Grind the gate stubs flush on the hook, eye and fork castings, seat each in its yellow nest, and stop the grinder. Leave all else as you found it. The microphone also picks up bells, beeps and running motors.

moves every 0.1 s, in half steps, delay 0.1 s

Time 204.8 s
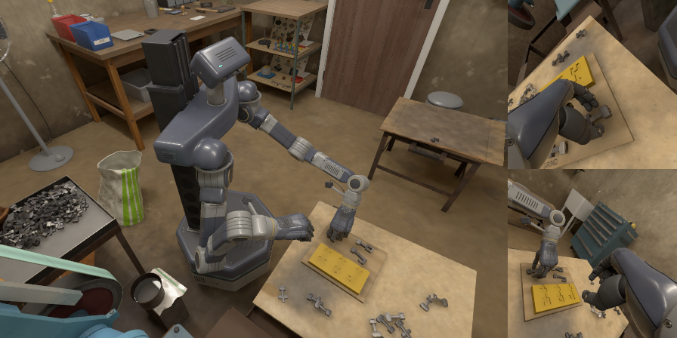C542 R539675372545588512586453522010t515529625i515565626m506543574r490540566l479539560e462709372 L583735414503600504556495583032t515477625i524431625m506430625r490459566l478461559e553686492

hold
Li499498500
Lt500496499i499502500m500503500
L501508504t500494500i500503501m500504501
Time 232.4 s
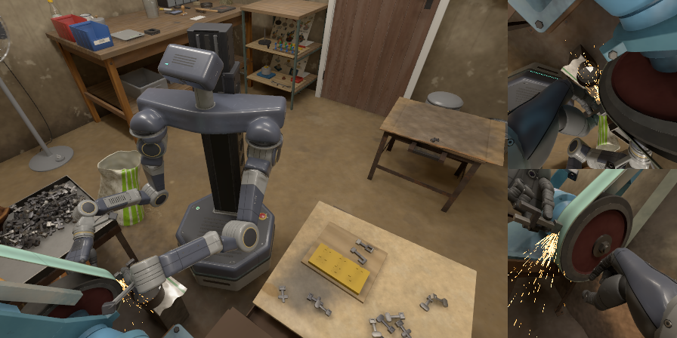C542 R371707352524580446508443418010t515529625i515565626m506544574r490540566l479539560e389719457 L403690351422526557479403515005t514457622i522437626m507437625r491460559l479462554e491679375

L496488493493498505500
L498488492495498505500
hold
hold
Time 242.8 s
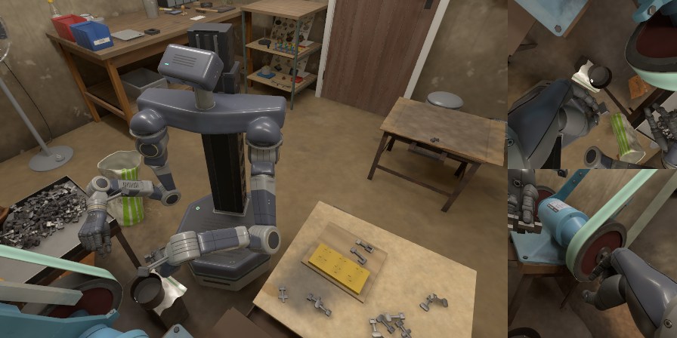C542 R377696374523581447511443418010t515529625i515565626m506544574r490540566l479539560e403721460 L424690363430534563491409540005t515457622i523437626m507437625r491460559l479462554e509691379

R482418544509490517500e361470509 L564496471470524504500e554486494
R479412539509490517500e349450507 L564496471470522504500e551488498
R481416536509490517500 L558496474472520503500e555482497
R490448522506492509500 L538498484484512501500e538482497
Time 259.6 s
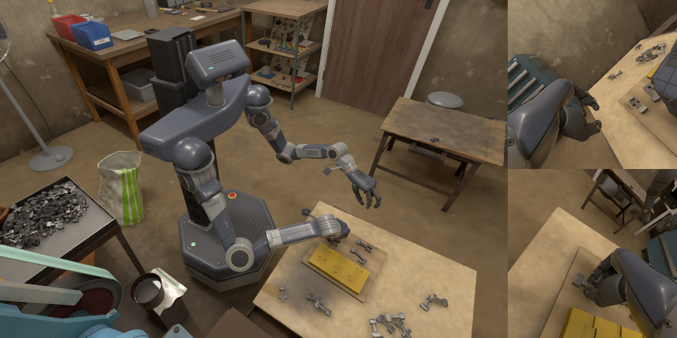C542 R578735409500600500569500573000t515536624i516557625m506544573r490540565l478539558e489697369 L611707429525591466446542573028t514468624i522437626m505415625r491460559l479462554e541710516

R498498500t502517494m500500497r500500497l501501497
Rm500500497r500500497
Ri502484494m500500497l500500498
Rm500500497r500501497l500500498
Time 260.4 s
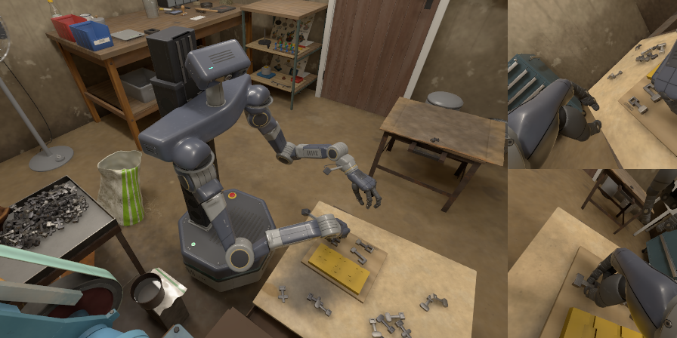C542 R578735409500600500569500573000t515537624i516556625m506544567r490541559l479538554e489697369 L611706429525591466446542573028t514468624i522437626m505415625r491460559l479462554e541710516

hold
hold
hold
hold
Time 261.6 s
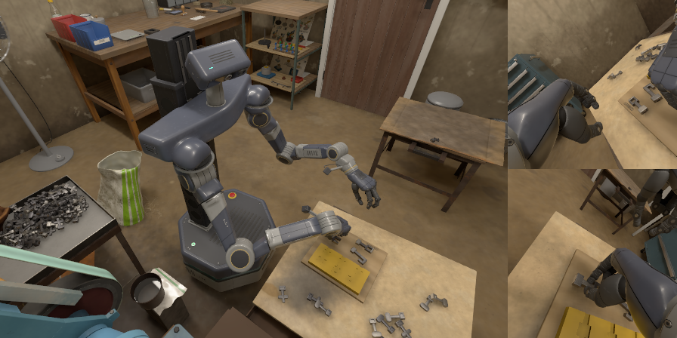C542 R578729408500600500570500572000t515537624i516556625m506544567r490541559l480538554e489696368 L611707429525591466446542573030t514473624i523433625m506424625r490460565l478461559e541710516

R491486487500532500500 Lt501495499i500502500m500498500r500500499
R491492485500536500500 Lt501500500i500499500m500502500r500501500
R491494483500538500500 Lt500498500i500501500m500502500
R489496484500538500500 Lt500494499i500503499m500506499r500500498l501500498
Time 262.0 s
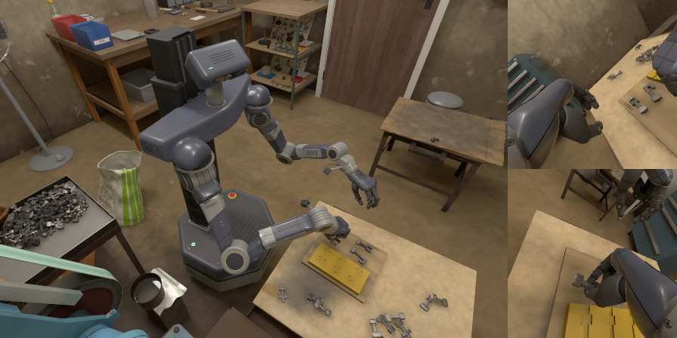C542 R576727405500600500585500552000t515537624i516556625m506544567r490541559l480538554e486698368 L611707429525591466446542573027t515472624i523433625m506427625r490460566l478461559e541710516

R488496482498538500500e482512501 Lt500502500i500499500m500502500r500499500l501500500
R490494482498536500500e484510501 Lt500504501m500502501r500500501l500500501
R491494483500536500500e487510507 Lm500501501
R491496483500538500500e488512511
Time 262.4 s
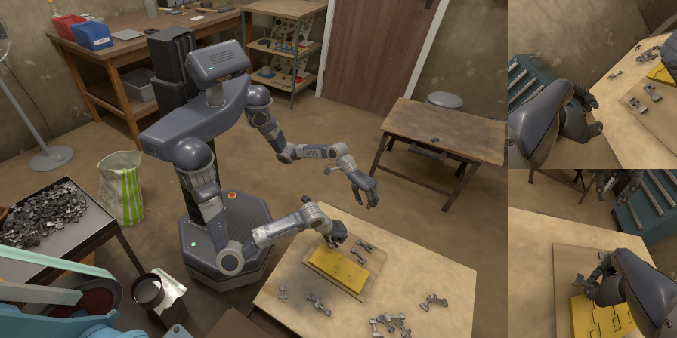C542 R574726401500600500596500526000t515537624i516556625m506544567r490541559l480538554e481701369 L611706429525591466446542573026t515473624i523433625m506431625r490460566l479461559e541711516

R491496483500538500500e492512510
R489496484498536500500
R488496482498536500500
R491496483500538500500
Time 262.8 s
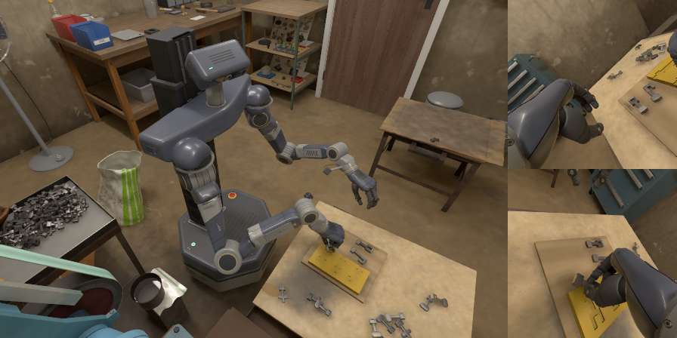C542 R572725397500600500600500498000t515537624i516556625m506544567r490541559l480538554e479704371 L611707429525591466446542573027t515474625i523432625m506432626r490460566l478461560e541711516

R491496483500538500500
R491494483498536500500
R490494482498536500500
R490496482500538500500
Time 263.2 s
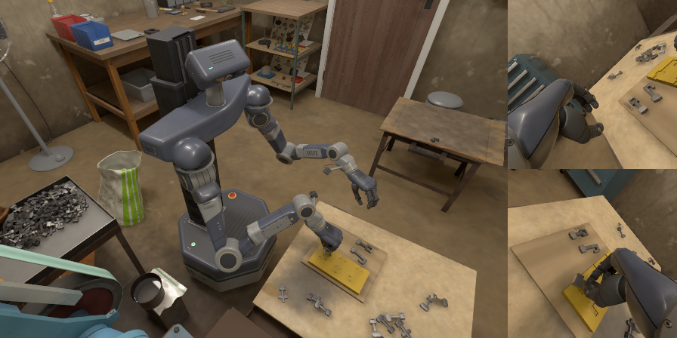C542 R570724393500600500595500470000t515537624i516556625m506544567r490541559l480538554e479706374 L611706429525591466446542573027t515474625i523432625m506432626r490460566l478461560e541711516

R491496483500538500500
R491496483498536500500
R491498485498536500500e513496504
R491502487500536500500e513496504
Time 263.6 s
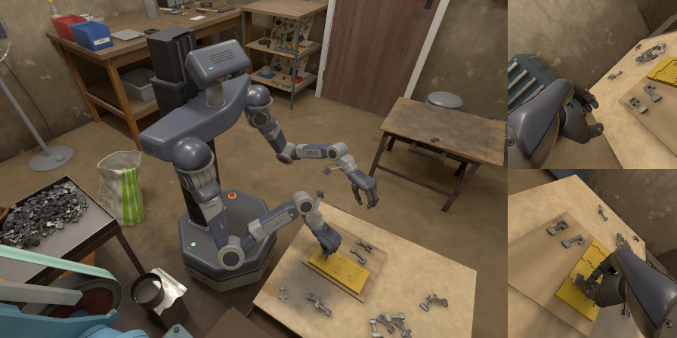C542 R568724390500600499583500445000t515537624i516556625m506544567r490541559l480538554e481707376 L611706429525591466446542573027t515474625i523432625m506432626r490460566l478461560e541710516

R494508489500524500500
R495516493
R497522496500502500500
R498524500
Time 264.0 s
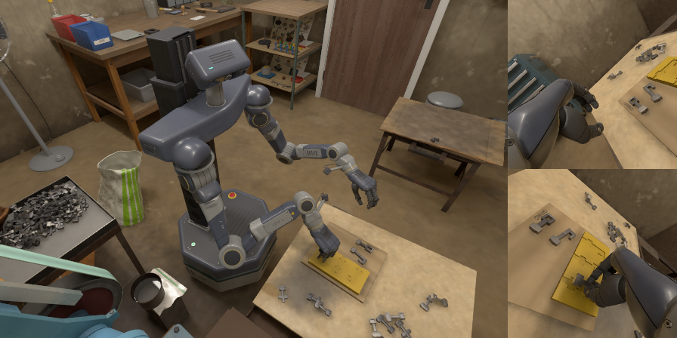C542 R567727388500600500574500433000t515537624i516556625m506544567r490541559l480538554e481707377 L611707429525591466446542573027t515474625i523432625m506432626r490460566l478461560e541710516

R498514500
hold
hold
hold
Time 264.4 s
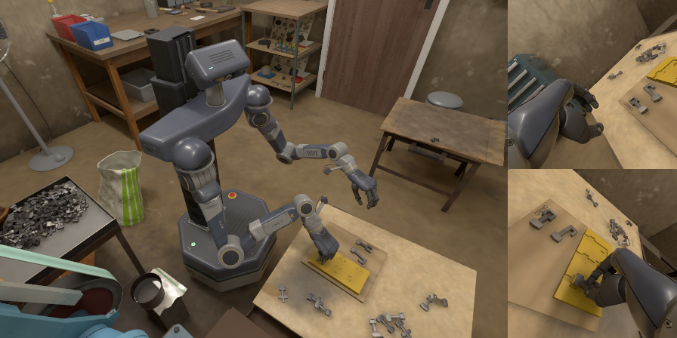C542 R567730388500600500574500433000t515537624i516556625m506544567r490541559l480538554e480708378 L611707429525591466446542573027t515474625i523432625m506432626r490460566l478461560e541710516

hold
hold
hold
R500500500498500500500
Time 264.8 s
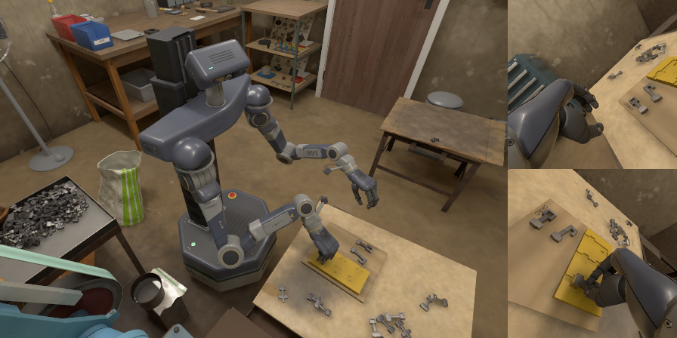C542 R567730388500600500574500433000t515537624i516556625m506544567r490541559l480538554e480708378 L611707429525591466446542573027t515474625i523432625m506432626r490460566l478461560e541710516

R500500502
R498500502
R498502500
R498502500
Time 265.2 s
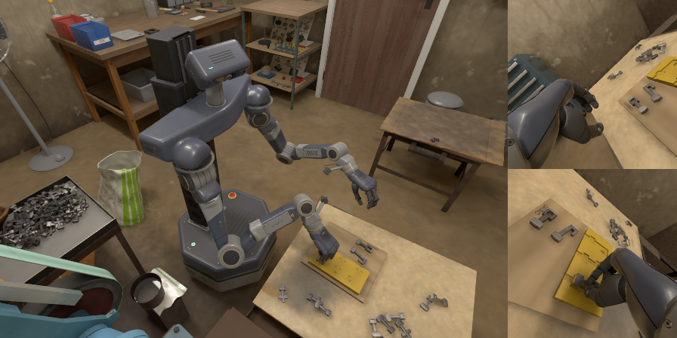C542 R567730388499600499574500433000t515537624i516556625m506544567r490541559l480538554e480708378 L611707429525591466446542573027t515474625i523432625m506432626r490460566l478461560e541710516

hold
R498500500
R500502500
R500502500
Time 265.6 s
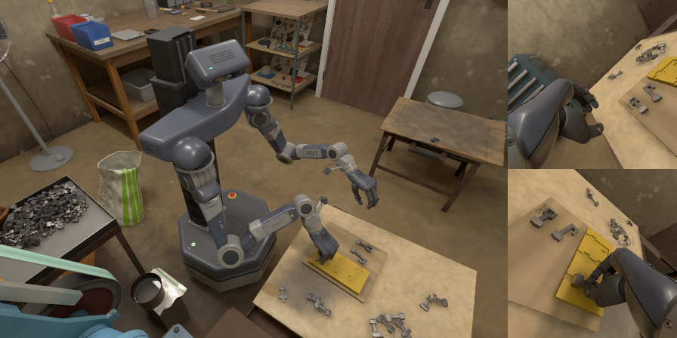C542 R567731388499600499574500433000t515537624i516556625m506544567r490541559l480538554e480708379 L611707429525591466446542573027t515474625i523432625m506432626r490460566l478461560e541710516

hold
hold
hold
R498500500t501510497i501490497l500499500
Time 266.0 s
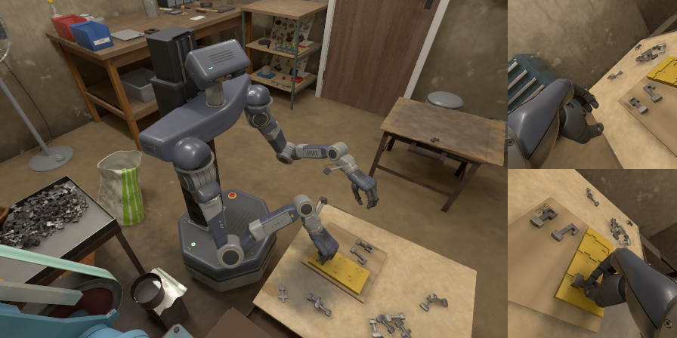C542 R567731388499600499574500433000t515537624i516556625m506544567r490541559l480538554e479709379 L611706429525591466446542573027t515474625i523432625m506432626r490460566l478461560e541710516

Rt500502500i500498500l499500500
Rt500499500i500501500l500501500
Rt500498500i500503500l501500500
Rt500497499i499504499l501500500
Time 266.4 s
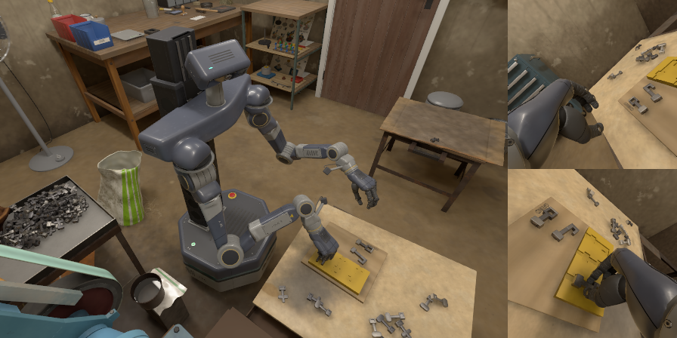C542 R567731388499600499574500433001t514535625i516557626m506544567r490541559l479538554e479709379 L611706429525591466446542573027t515474625i523432625m506432626r490460566l478461560e541710516

Rt500496500i499506500m500500501r500500501l501500501
Rt501495500i499507500m500500502r500500502l500501503
Ri499505500m500501503
Rt501496500m500501503r500500502l500500503
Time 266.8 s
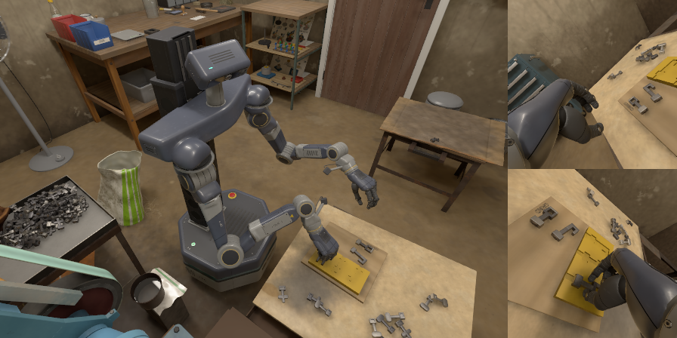C542 R567731388499600499574500433007t515531624i515562625m506544569r490541560l479539556e479709379 L611707429525591466446542573027t515474625i523432625m506432626r490460566l478461560e541710516

Rm500500502r500500502
Rt501500500m500499504r500499505l500500502
Rt501507499i501495499m500499502r500499503l500501501
Rt501513497i502489497m500500498r500500499l501501498
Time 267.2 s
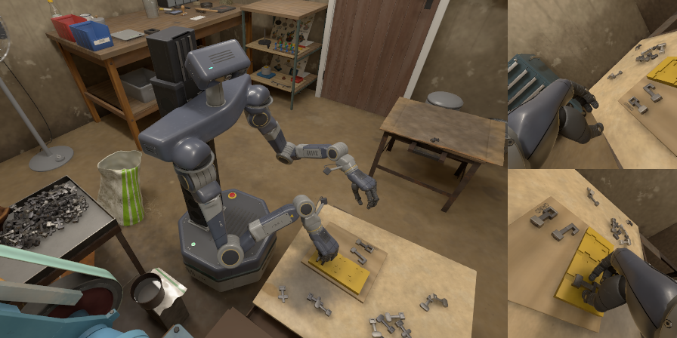C542 R567731388499600499574500433009t515529624i515564625m506544573r490540565l478538559e479709379 L611706429525591466446542573027t515474625i523432625m506432626r490460566l478461560e541710516

R500496500t501517495i502485495m500500497r500500497
R500488500t500511497i501491497m500500497r500500497l501501497
R498478500498500500500t500504499i500498500m500500497r500500497l501500498
R495476505t499489503i498510504m500499500r500500499l500500499
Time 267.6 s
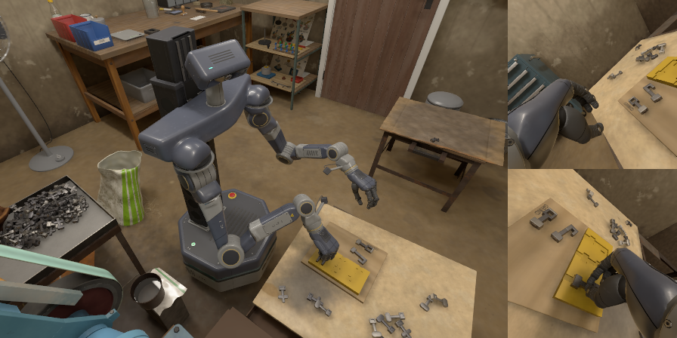C542 R567730388499600499574500433000t516542621i517553622m506544570r490540562l479540556e480708379 L611706429525591466446542573027t515474625i523432625m506432626r490460566l478461560e541710516

R490472510m500500502r500500505l500500502
R488472513r500501504l500500502
R491482508m500500502r500501503
Rm500500502r500500501l500500502
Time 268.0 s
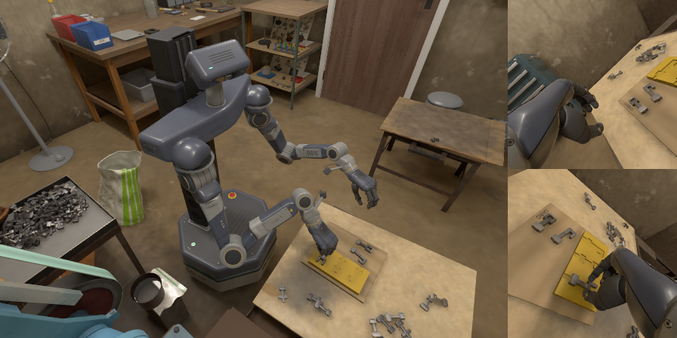C542 R565724390499600498574499433007t515531624i515562626m507544571r490541565l479540557e482707378 L611706429525591466446542573027t515474625i523432625m506432626r490460566l478461560e541710516

Rm500500502
Rm500500502
hold
hold
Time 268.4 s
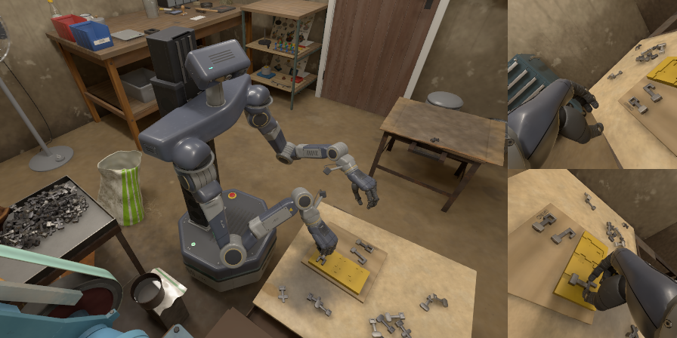C542 R565724390499600498574499433008t515530624i515563626m507543573r490540566l479540559e482707378 L611707429525591466446542573027t515474625i523432625m506432626r490460566l478461560e541710516

hold
hold
hold
hold
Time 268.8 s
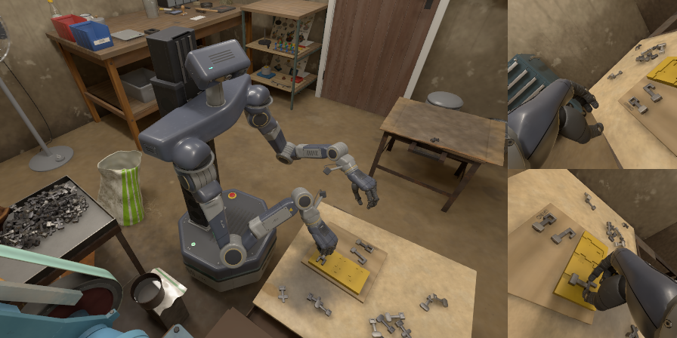C542 R565724390499600498574499433008t515530624i515563626m507543574r490540566l479540559e482707378 L611706429525591466446542573027t515474625i523432625m506432626r490460566l478461560e541710516

hold
hold
hold
hold
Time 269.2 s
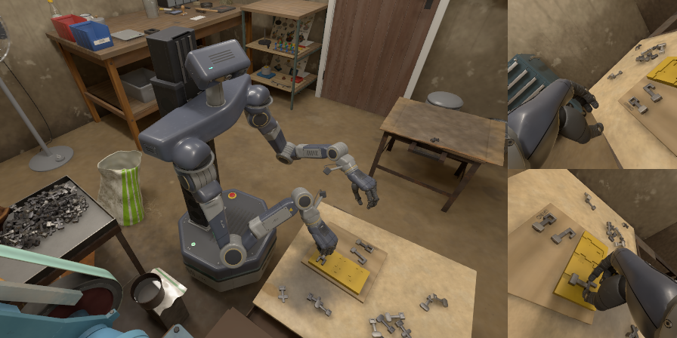C542 R565724390499600498574499433008t515530624i515563626m507543574r490540566l479540559e482707378 L611706429525591466446542573027t515474625i523432625m506432626r490460566l478461560e541710516

hold
hold
hold
hold
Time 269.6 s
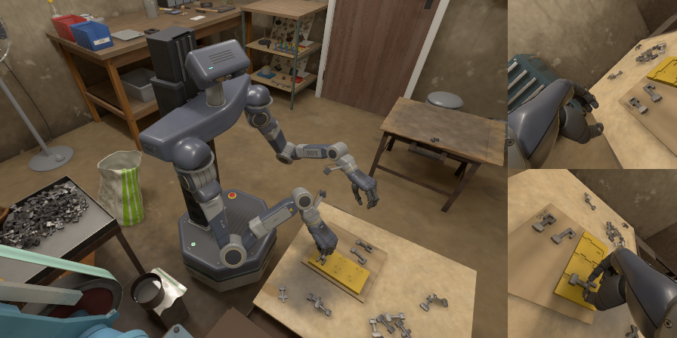C542 R565724390499600498574499433008t515530624i515563626m507543574r490540566l479540559e482707378 L611706429525591466446542573027t515474625i523432625m506432626r490460566l478461560e541710516

hold
hold
hold
hold
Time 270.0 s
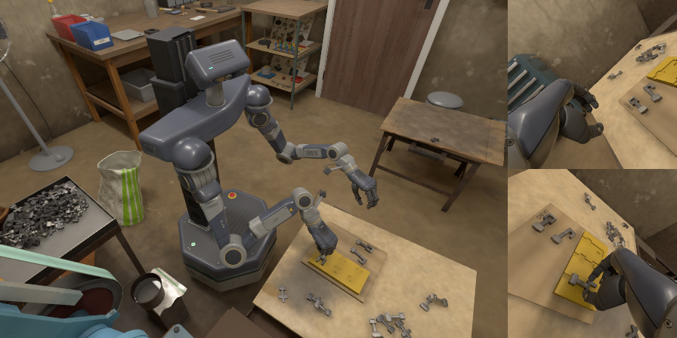C542 R565724390499600498574499433008t515530624i515563626m507543574r490540566l479540559e482707378 L611706429525591466446542573027t515474625i523432625m506432626r490460566l478461560e541710516

hold
hold
hold
hold
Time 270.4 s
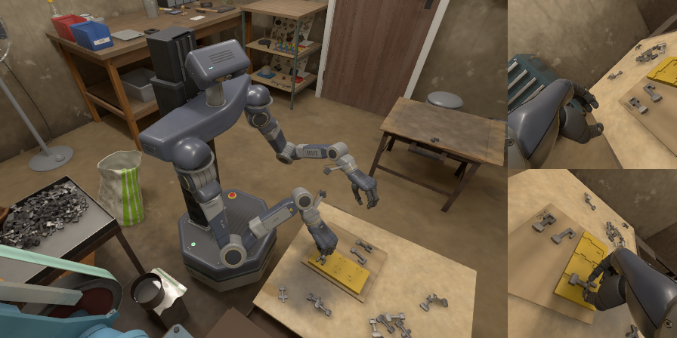C542 R565724390499600498574499433008t515530624i515563626m507543574r490540566l479540559e482707378 L611707429525591466446542573027t515474625i523432625m506432626r490460566l478461560e541710516

hold
hold
R491456498500498498500t500499500i500502500 L500502510506514501500t500498500i500501500m500502500
R480416490499494496500 L501504518512530500500t500495499m500502499r500500499l501500499
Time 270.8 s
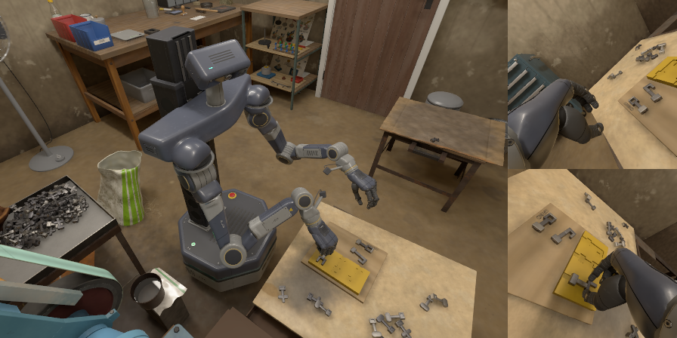C542 R565723390499600498574500433008t515530624i515563626m507543574r490540566l479540559e482707378 L611707429525591466447542574027t515474625i523432625m506432626r490460566l478461560e541710516

R456414474496484489500 L503504524514534499500t500499500m500501500r500499500l501500500
R431432459493474483500t500499500e431516479 L500504522516534501500i500501500
R417440453492470481500e406524490 L500504520516534501500
R415440451494470481500e405526504 L500504520515534501500
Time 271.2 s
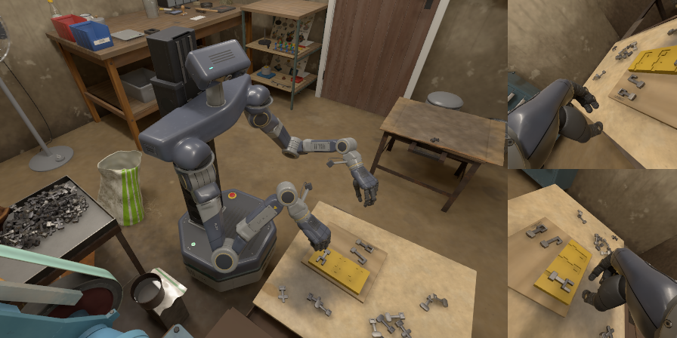C542 R557707384507600495581491442010t515529624i515564626m507544574r490540566l479540559e476707374 L612708434517594471465534587024t515472624i523433625m506433625r490460566l479461560e548705520

R415442451494470481500e411524515 L500506522515534501500
R415442449492470481500e418520520 L502506522515536501500
R416442447492470481500 L502504520516536501500
R417444449494470481500 L500504520516534501500
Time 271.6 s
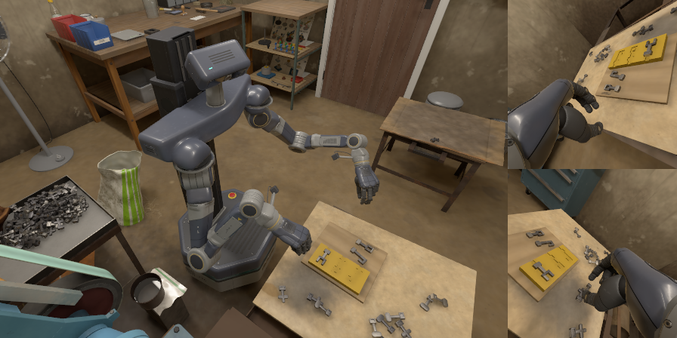C542 R537693372526596494590474465010t515529624i515564626m507544574r490540566l479540559e457712377 L612710439509597479493522597024t515473625i523434625m506433625r490459566l479461560e555698522

R417444449495470483500 L500506522515534501500
R417442449493470483500 L500506522514534499500
R416442447494470481500 L500506520516534499500
R421446452495472483500 L500506520516534501500
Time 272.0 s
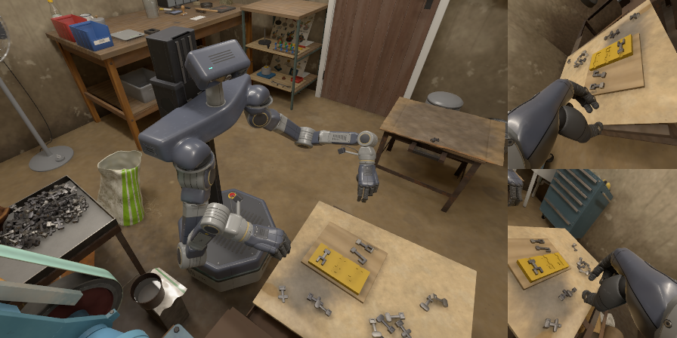C542 R520680361540591496591460488010t515529624i515565626m507544574r490540566l479540559e445713378 L612711444505599488519510598024t515473625i523434625m506433625r490459566l479461560e562691521

R451466469496482489500 L500506520516534501500
R484490489 L502506520515534501500
R498500498 L500506520515534501500
L500506520514532499500
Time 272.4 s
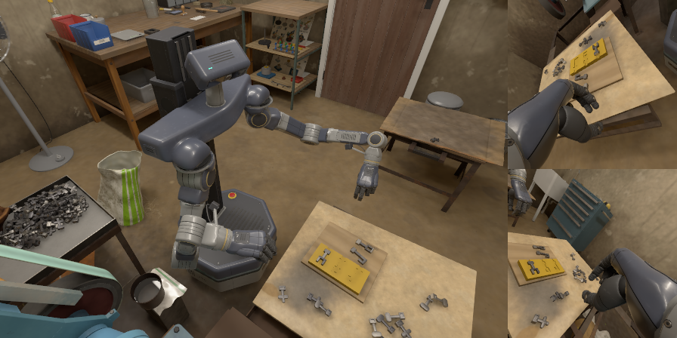C542 R511674356547588498588453498010t515529624i515565626m507544574r490540566l479540559e440710376 L612713448503600498540501592024t515473625i523434625m506433625r490459566l479461560e568684518

L498504513510520500500
L499500504
hold
hold
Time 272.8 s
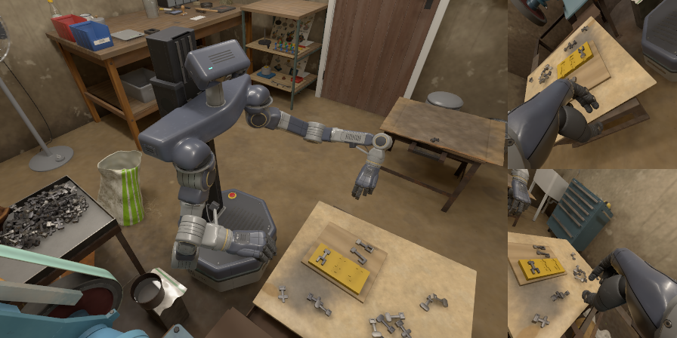C542 R511674356547588499588453498010t515529624i515565626m507544574r490540566l479540559e440710376 L612714451503600505554495584024t515473625i523434625m506433625r490459566l479461560e571680515

hold
B500500492
B500500477
B500500460
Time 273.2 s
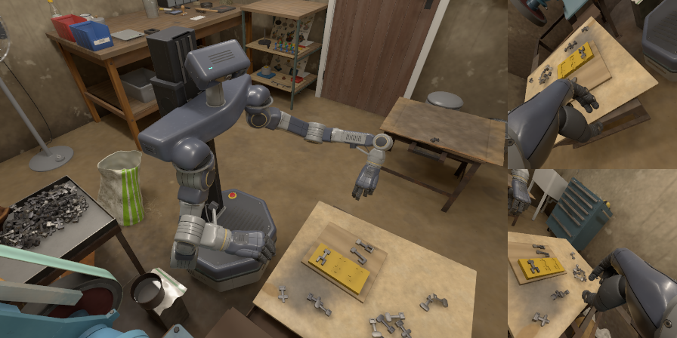C542 R510674355547588498588453497010t515529624i515565626m507544574r490540566l479540559e439710376 L612714450503600505554495584024t515473625i523434625m506433625r490459566l479461560e571679514

B500500447
B500500438
B500500435
B500500436
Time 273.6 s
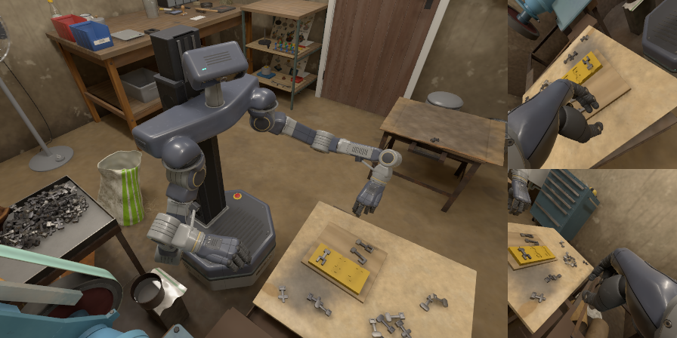C542 R490674348546588490587453482010t515529624i515564626m507544574r490540566l479540559e426710380 L607714424503600504568495573024t515473625i523434625m506433625r490459566l479461560e577680497

B500500443
B500500454
B500500469
B500500486
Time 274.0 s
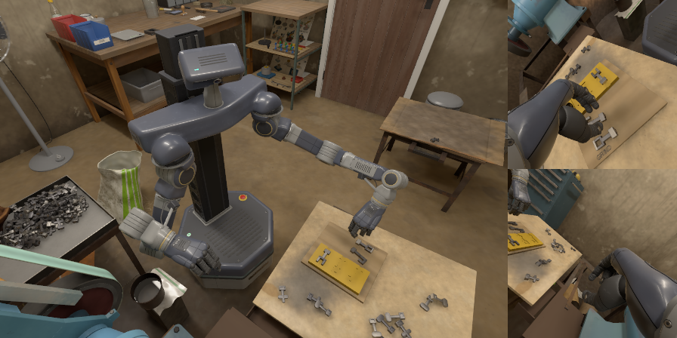C542 R471674345544588483582453468010t515529624i515564626m507544574r490540566l479540559e411710388 L598714402504600504579495561024t515473625i523434625m506433625r490459566l479461560e580679477

hold
hold
L502504498 B500500500
L519524480
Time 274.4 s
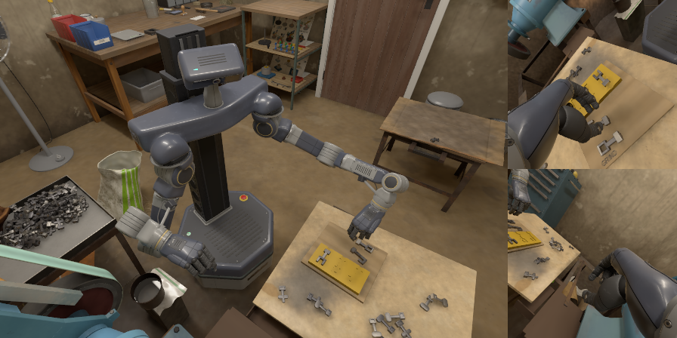C542 R469674345544588483582453467010t515529624i515565626m507544574r490540566l479540559e409710389 L597714400504600503580495560024t515473625i523434625m506433625r490459566l479461560e580679474

L534546465
L527556472
L514552487
L504532497
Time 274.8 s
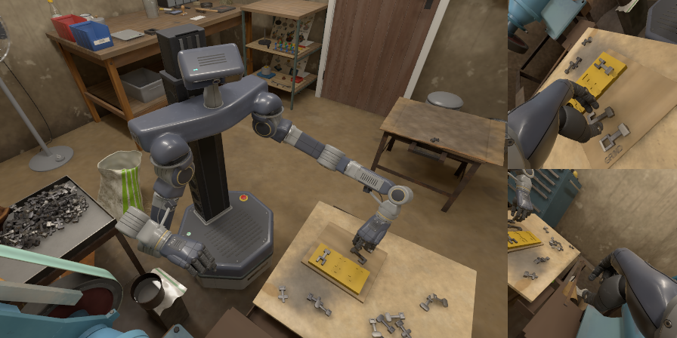C542 R469674345543588483582453467010t515529624i515565626m507544574r490540566l479540559e409710389 L602722395504600504580495560024t515473625i523434625m506433625r490459566l479461560e580677467

L500510500
hold
hold
hold
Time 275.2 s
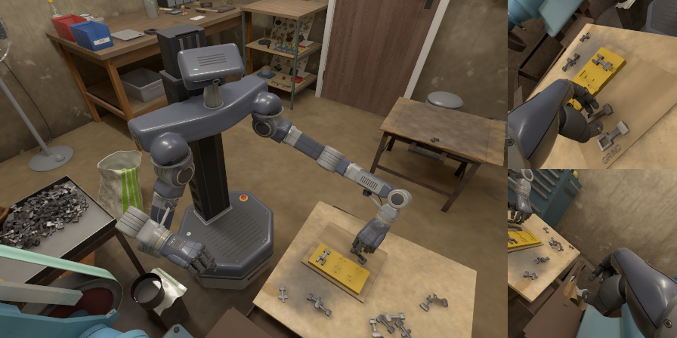C542 R469674345543588483582453467010t515529624i515565626m507544574r490540566l479540559e409710389 L603727394504600503580495560024t515473625i523434625m506433625r490459566l479461560e579678465

hold
L498498500
hold
hold
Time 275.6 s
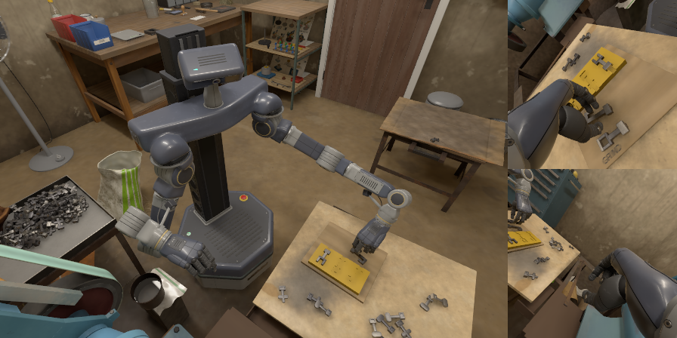C542 R469674345543588483582453467010t515529624i515565626m507544574r490540566l479540559e409710389 L603726394504600503580495560024t515473625i523434625m506433625r490459566l479461560e579678466

L498500500
hold
hold
L491510494
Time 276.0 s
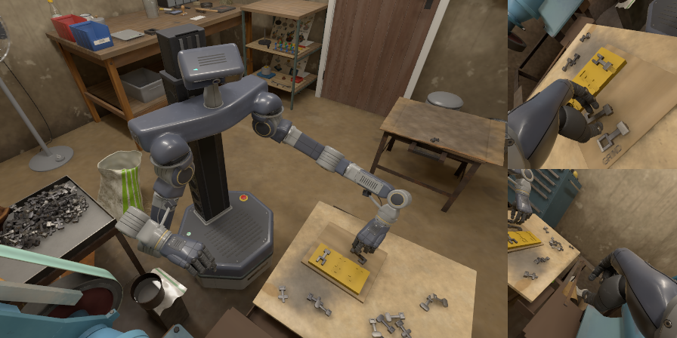C542 R469674345543588483582453467010t515529624i515565626m507544574r490540566l479540559e409710389 L603727394504600503580495560024t515473625i523434625m506433625r490459566l479461560e579678465

L485524485
L487528488
L495522497
L500516502
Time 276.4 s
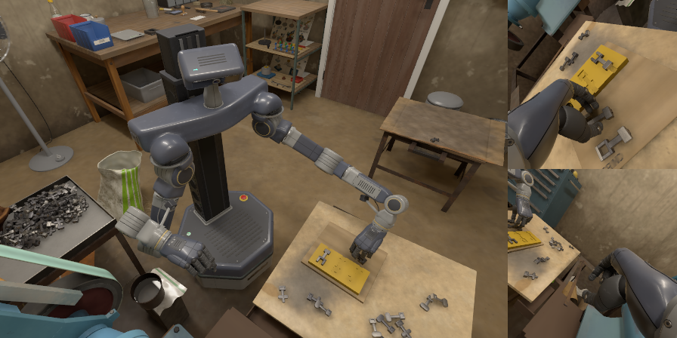C542 R469674345543588483582453467010t515529624i515565626m507544574r490540566l479540559e409710389 L600731391504600504580495560024t515473625i523434625m506433625r490459566l479461560e577680464

L500516502
L500514500
L498510500
L498504502
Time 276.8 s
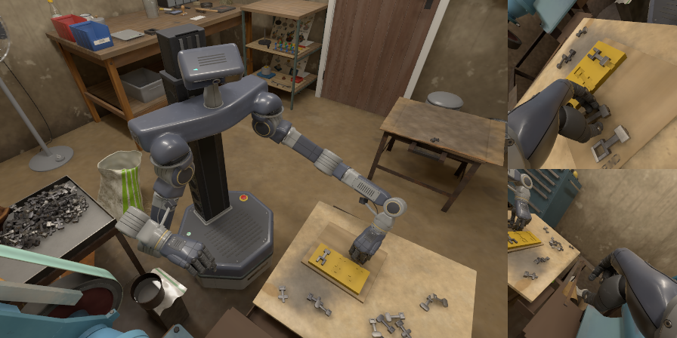C542 R469674345543588483582453467010t515529624i515565626m507544574r490540566l479540559e409710389 L601735392504600503580495560024t515473625i523434625m506433625r490459566l479461560e577681463

hold
hold
Lt500494500i500504500m500505500
hold
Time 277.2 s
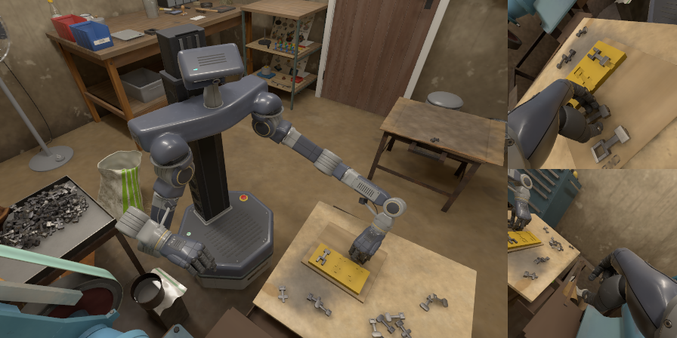C542 R469674345543588483582453467010t515529624i515565626m507544574r490540566l479540559e409710389 L601735391504600503580495560024t515473625i523434625m506434625r490459566l479461560e577681463

Li500504500m500505500
Lt500495500i500505500m500505500
Lt500495500i500506500m500505500
Lt500499500i500507500m500505500
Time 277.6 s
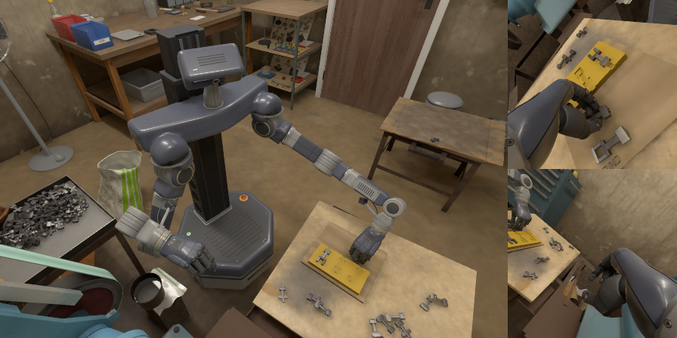C542 R469674345543588483582453467010t515529624i515565626m507544574r490540566l479540559e409710389 L600735391504600503580495560013t515466625i524437626m506441625r490459566l479461560e577681463

L501504504i500506499m500505500
Lt500495498m500502499
Lt501483495i499509497m500505497r500500498l500500498
Lt502474490i498512495m499508495r500500497l500500497
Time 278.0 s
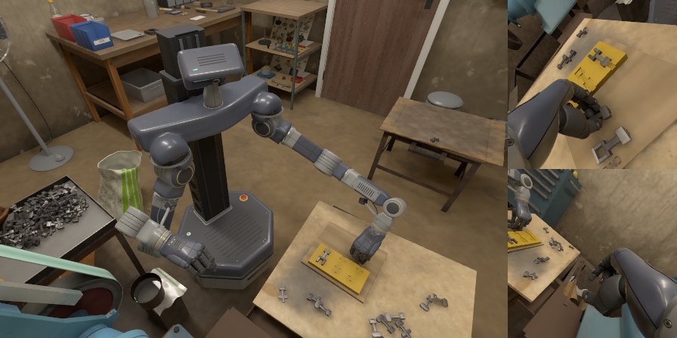C542 R469674345543588483582453467010t515529624i515565626m507544574r490540566l479540559e409710389 L600735391504600503580495560010t515467625i524439626m506444626r490459566l479461560e577681463

Lt503472489i497515495m499511494r500500497
Lt502475489i498510496m499514493r500500497l501499497
Lr500500497
Lr500500497l501499498
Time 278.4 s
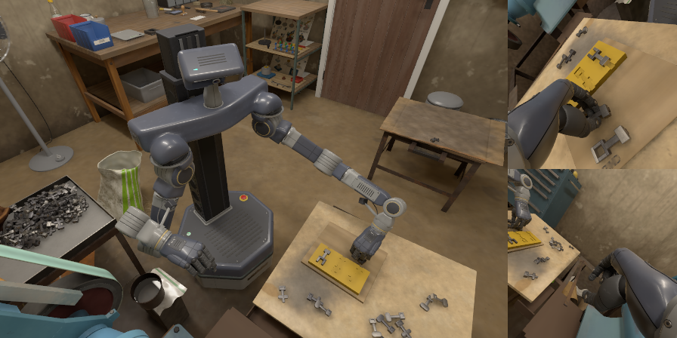C542 R469674345543588483582453467010t515529624i515565626m507544574r490540566l479540559e409710389 L601735391504600503580495560005t515462624i523443625m507443625r490460562l479460556e577681463

Lr500500497l500500498
Lm498511495l501502500
Ll501502500
hold
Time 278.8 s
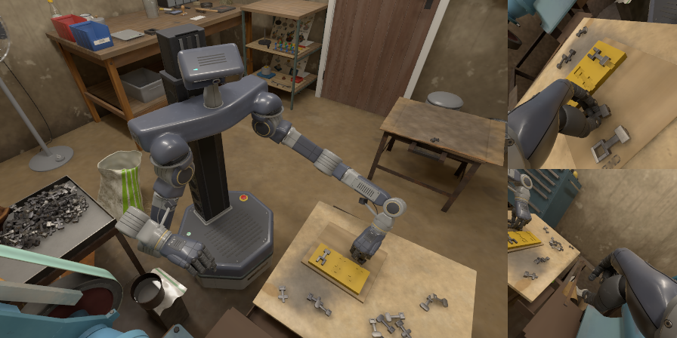C542 R469674345543588483582453467010t515529624i515565626m507544574r490540566l479540559e409710389 L601735391504600503580495560005t515462624i523443625m507443625r490460559l479461554e577681463

hold
hold
hold
hold
